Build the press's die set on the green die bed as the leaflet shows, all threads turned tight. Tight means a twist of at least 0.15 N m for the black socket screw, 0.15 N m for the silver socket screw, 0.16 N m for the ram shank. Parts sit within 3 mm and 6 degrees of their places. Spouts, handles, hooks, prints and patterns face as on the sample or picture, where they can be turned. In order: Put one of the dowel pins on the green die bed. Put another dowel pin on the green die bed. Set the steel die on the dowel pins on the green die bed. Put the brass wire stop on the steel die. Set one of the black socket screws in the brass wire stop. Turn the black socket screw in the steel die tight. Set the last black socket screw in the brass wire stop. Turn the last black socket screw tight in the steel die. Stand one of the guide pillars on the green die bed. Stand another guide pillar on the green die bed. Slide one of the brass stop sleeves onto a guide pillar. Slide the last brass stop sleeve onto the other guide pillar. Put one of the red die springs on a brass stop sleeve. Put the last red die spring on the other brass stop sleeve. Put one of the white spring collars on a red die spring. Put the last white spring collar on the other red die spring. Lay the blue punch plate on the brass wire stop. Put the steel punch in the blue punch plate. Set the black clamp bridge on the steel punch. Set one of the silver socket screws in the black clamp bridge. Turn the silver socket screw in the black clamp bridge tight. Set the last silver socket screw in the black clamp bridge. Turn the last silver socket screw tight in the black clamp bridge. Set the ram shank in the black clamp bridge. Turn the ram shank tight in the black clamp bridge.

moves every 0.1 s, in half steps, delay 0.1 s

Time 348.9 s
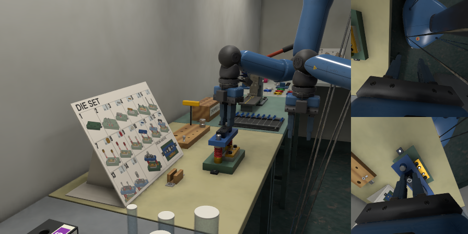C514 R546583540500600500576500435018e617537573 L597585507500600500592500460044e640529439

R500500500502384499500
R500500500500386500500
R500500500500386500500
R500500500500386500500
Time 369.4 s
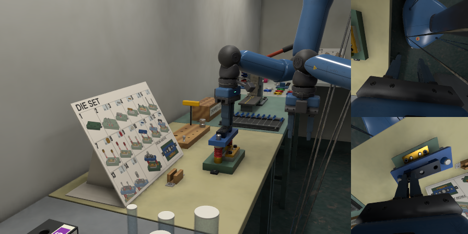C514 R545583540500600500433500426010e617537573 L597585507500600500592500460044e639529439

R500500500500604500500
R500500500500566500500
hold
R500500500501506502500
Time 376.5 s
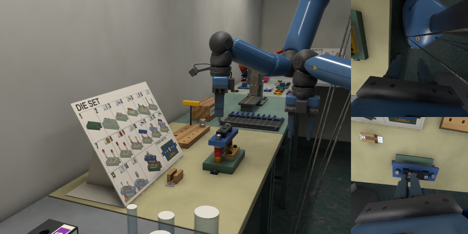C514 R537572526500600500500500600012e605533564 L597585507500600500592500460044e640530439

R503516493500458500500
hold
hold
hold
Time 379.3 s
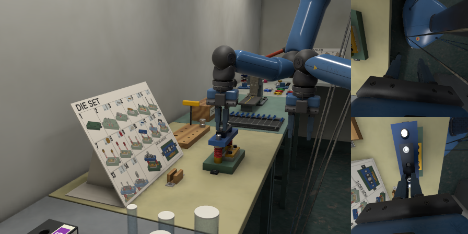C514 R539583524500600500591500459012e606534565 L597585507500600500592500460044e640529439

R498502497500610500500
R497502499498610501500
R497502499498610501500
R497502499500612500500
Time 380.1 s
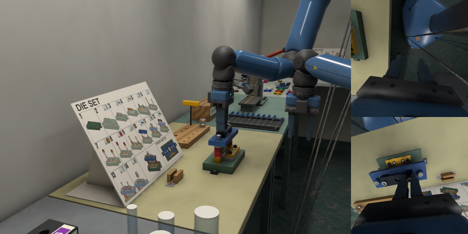C514 R539583523500600500448500414012e606533565 L597585507500600500592500461044e640529439

R498500501501610502500
R498500501500612500500
R498500501500612500500
R498500501500610500500
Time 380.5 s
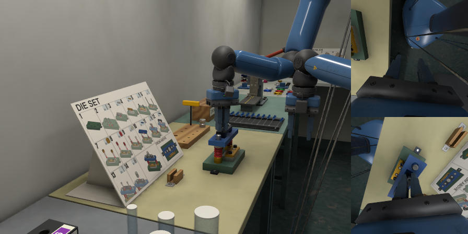C514 R539583523500600500402500482012e606533564 L597585507500600500592500460044e640530439

R498500501500608500500
R499500503500610500500
R499500503501602502500
R501500502501562502500
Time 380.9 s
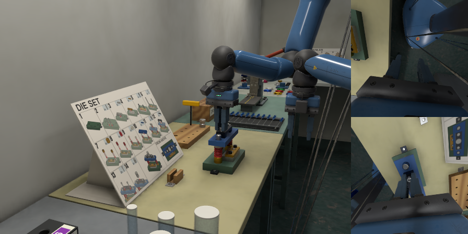C514 R538583523500600500421500561012e606533565 L597585507500600500592500460044e639529439

R501500502500520500500
hold
R501500502500500500500
R501500502500498500510
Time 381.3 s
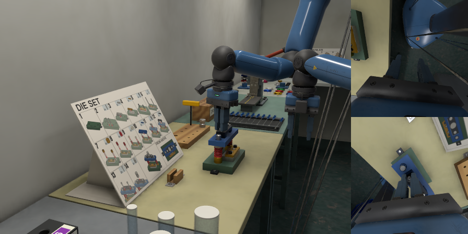C514 R538583523500600500433500574012e606533565 L597585507500600500592500460044e639529439

R501500502500486500506
R501500502500468500500
R500500500500434500500
R500500500500402500500
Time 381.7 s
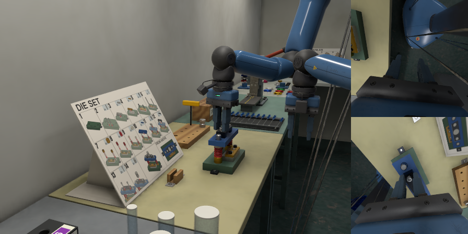C514 R538583524500600500420500560022e606534565 L597585507500600500592500460044e639529439

R500500500500388500500
R500500500500384500500
R500500500500384500500
R500500500500384500500
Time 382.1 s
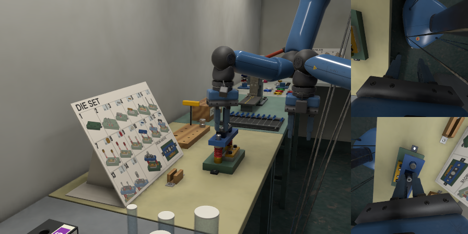C514 R538583524500600500402500479018e606534565 L597585507500600500592500460044e640529439

R500500500500386500500
R500500500500386500500
R500498500500384500500
R500498500500384500500
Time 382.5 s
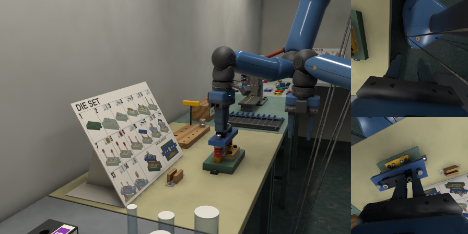C514 R538583524500600500454500411018e606534565 L597585507500600500592500460044e640529439

R500500500500386500500
R500500500500386500500
R500500500500384500500
R500500500500384500500
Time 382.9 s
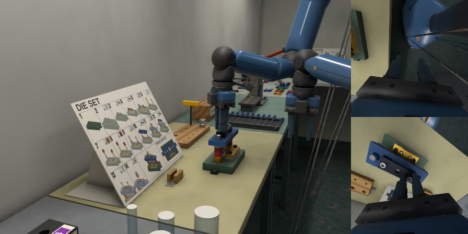C514 R538583524500600500540500408018e606534565 L597585507500600500592500460044e640529439

R500500500500384500500
R500500500500386500500
R500500500500386500500
R500500500500384500500
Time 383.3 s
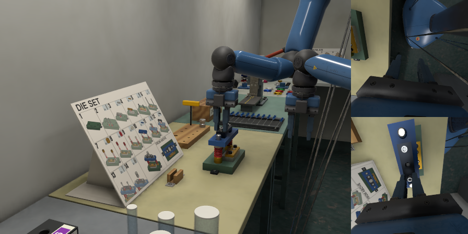C514 R538583524500600500596500473018e606534565 L597585507500600500592500460044e640529439

R500500500500384500500
R502500499500384500500
R502498499500386500500
R500498500501384502500
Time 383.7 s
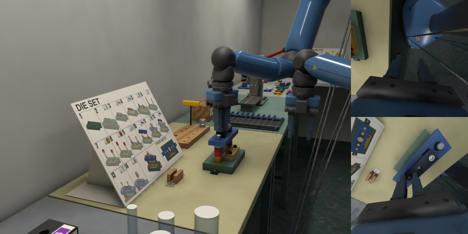C514 R538583523500600500582500558018e606533565 L597585507500600500592500460044e640529439

R500500500500384500500
R500500500500396500482
hold
R500500500500508500500
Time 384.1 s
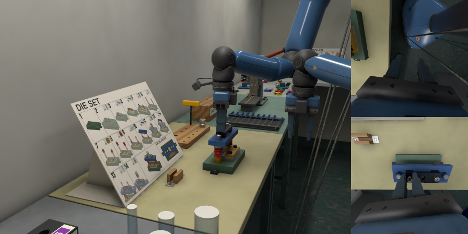C514 R538583523500600500517500599018e606533564 L597585507500600500592500460044e640529439

R501500502500564500500
R500500500500600500500
R500500500500612500500
R500500500500614500500
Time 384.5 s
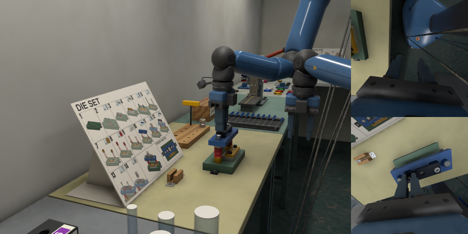C514 R538583524500600500565500576012e606533564 L597585507500600500592500460044e639529439

R499500498500616500500
R499500498500616500500
R499500498500616500500
R499500498500616500500
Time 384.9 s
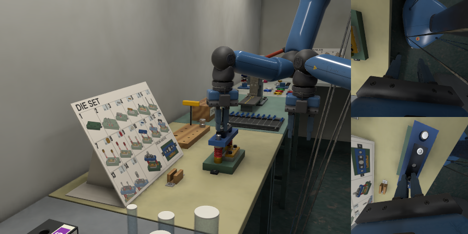C514 R539583524500600500600500498012e606533565 L597585507500600500592500460044e640529439

R499500498500614500500
R499500498501614502500
R497500499501616502500
R497500499500616500500
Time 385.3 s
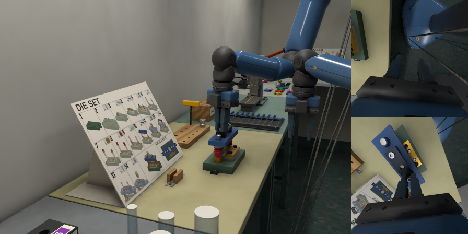C514 R539583524500600500562500421012e607534565 L597585507500600500592500460044e640529439

R497500499500616500500
R497500499501616502500
R497500499501616502500
R497500499500614500500
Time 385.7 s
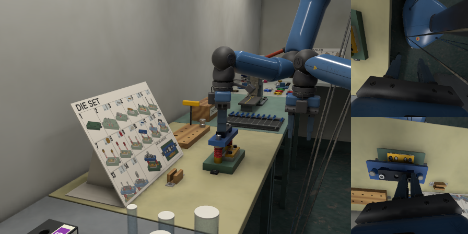C514 R539583523500600500477500403012e606534565 L597585507500600500592500460044e640529439

R498500501500614500500
R498500501501616502500
R498500501501616502500
R498498501500616500500
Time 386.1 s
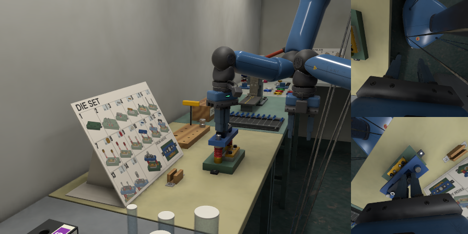C514 R539583523500600500410500456012e606534565 L597585507500600500592500461044e640529439

R498498501500614500500
R499498503500616500500
R499498503501616502500
R499498503500608500500
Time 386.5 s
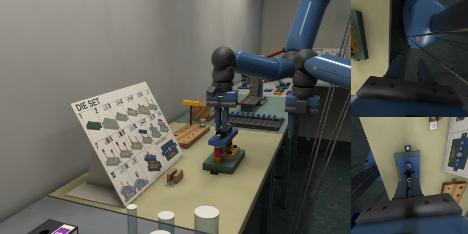C514 R538583523500600500409500542012e606534565 L597585507500600500592500460044e640530439

R501498502500566500500
R501498502500522500500
hold
hold
